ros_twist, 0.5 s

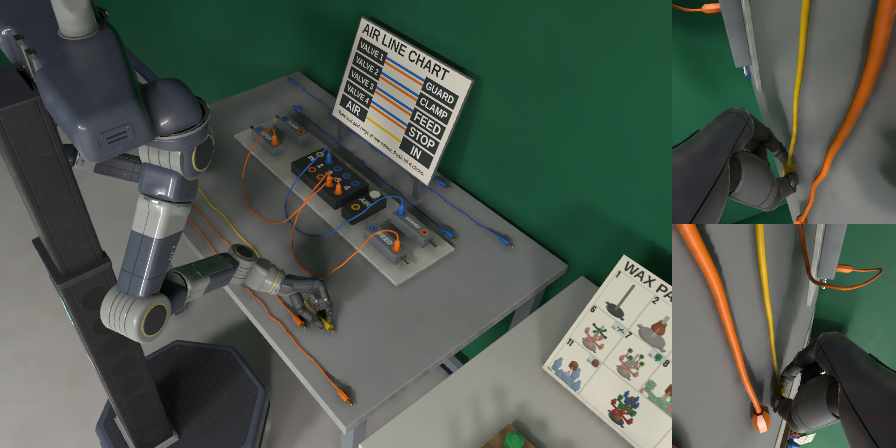R 276 -366 861, 1 -82 -57, 100 1 1, 0, tips 15 37 123, 16 60 125, 6 43 67, -10 40 59, -21 40 53. L 274 330 861, 0 82 -57, -100 0 1, 2, tips 15 -35 123, 16 -59 124, 6 -44 66, -9 -40 58, -21 -40 53. Base. Camera -221 -1030 1980, 45 56 -70, 79 -61 1

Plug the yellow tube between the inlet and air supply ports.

right_twist: {linear: {x: 0.002, y: 0.003, z: 0.014}, angular: {x: 0.04, y: 0.00, z: 0.00}}
right_gripper: {position: 0.000}
right_thumb: {thumb_x: -0.002, thumb_y: -0.010, thumb_z: 0.007}
right_index: {index_x: -0.003, index_y: 0.009, index_z: 0.007}
right_middle: {middle_x: 0.000, middle_y: 0.002, middle_z: -0.004}
right_ring: {ring_x: 0.000, ring_y: 0.002, ring_z: -0.004}
right_little: {little_x: -0.001, little_y: 0.003, little_z: -0.004}
left_twist: {linear: {x: 0.002, y: -0.003, z: 0.012}, angular: {x: -0.03, y: -0.02, z: 0.00}}
left_gripper: {position: 0.000}
left_thumb: {thumb_x: 0.005, thumb_y: -0.027, thumb_z: -0.014}
left_index: {index_x: 0.005, index_y: 0.026, index_z: -0.015}
left_middle: {middle_x: 0.000, middle_y: -0.001, middle_z: -0.005}
left_ring: {ring_x: -0.002, ring_y: -0.003, ring_z: -0.004}
left_little: {little_x: 0.000, little_y: -0.001, little_z: -0.002}
cmd_vel: {linear: {x: 0.000, y: 0.000}, angular: {z: 0.000}}
